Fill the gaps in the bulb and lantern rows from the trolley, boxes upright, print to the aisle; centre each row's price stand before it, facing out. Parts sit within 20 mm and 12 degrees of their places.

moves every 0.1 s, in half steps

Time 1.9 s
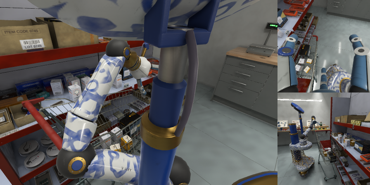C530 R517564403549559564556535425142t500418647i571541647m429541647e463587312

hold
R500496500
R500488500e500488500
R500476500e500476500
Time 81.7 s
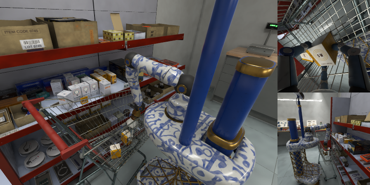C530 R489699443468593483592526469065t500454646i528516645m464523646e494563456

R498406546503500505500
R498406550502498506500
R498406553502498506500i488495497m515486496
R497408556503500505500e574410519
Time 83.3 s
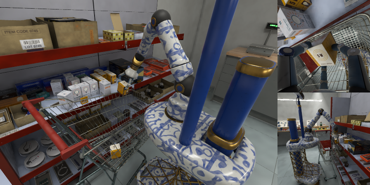C530 R479623496456590494588541475065t500454646i528516646m463522646e528509447

R463440580505500504500
R458446583505500504500
R452460585505500504500
R450472586505500504500
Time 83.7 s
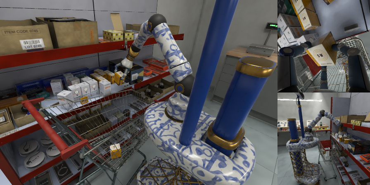C530 R469613515455589497587544477065t500454646i528516646m463522646e524514451

R445488582505500504500
R442504575505500504500
R450514554504500502500
R465518534
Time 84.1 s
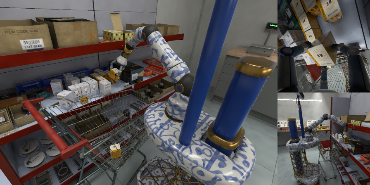C530 R458614529454589498587544479065t500454646i528516646m463522646e518527460

R481512515
Ri490495497m517487495
hold
hold
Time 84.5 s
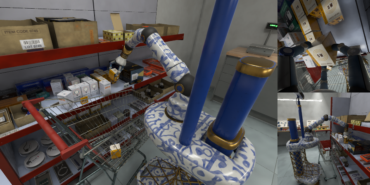C530 R457615530454589499587545479065t500454646i528516646m463522646e517530461

R492516503
R486534505500502500500
R483540504
R486538500
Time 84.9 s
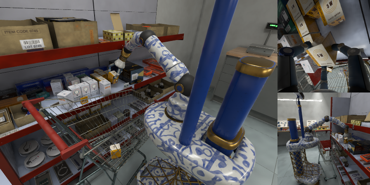C530 R454622531454589499587545478065t500454646i528516646m463522646e515534463

R486536500
R484538501
R486536500
R488530501
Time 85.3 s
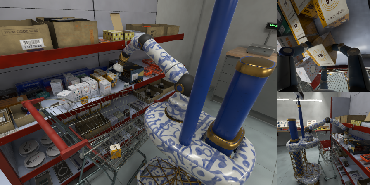C530 R451630531454589499587545478065t500454646i528516646m463522646e513539465

R490524500
R493518500t500510499i492496498m513490497
R496510501t500503499i497499499m504497499
Rt500499500i501500500m499500500
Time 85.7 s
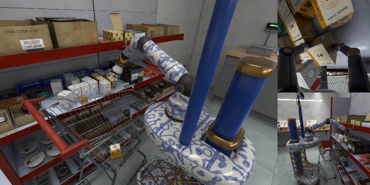C530 R449633531454589499587545478066t500453646i528517646m463523646e511543466

R500500500t500499500i501501500m499500500
Rt500499500i502501500m499500500
Rt500498500i502501500m498501500
Rt500495500i506504500m495502500
Rt500490500i515508500m490504500
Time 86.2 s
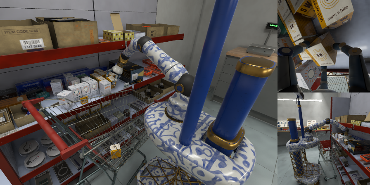C530 R449633531454589499586545478076t500448646i532519646m459525647e511543466

Rt500492500i515508500m493503500
Rt500496500m497501500
hold
R500498500
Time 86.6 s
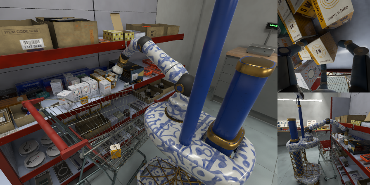C530 R449633531454589499586545478093t500442646i545526646m454527647e511543466

R498494501505500504500
R496490505507500507500
R492492510506500505500t500501500
R484494516t500502500
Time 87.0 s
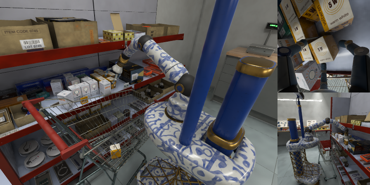C530 R448631533451587503585549480093t500443646i546526646m454527647e512541466

R480498517501500502500t500504500
R484498516
R498490504
R512480486500498500500t500498500i503502500m497501500
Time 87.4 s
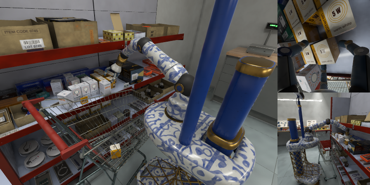C530 R446630535450587503585549480091t500446646i546526646m454527647e511544467

R531468468502494499500t500494500i506504500m495503500
R548464454503490498500
R562466439502486496500
R569476427503482493500t500499500
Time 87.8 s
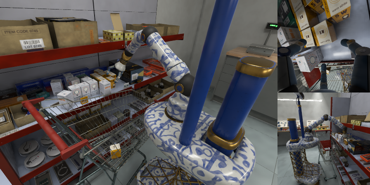C530 R457623524451587501587548488102t500440646i551530646m449529647e517529461

R570494419503480493500
R568510416503478493500
R560526414504478492500
R549538412504476492500
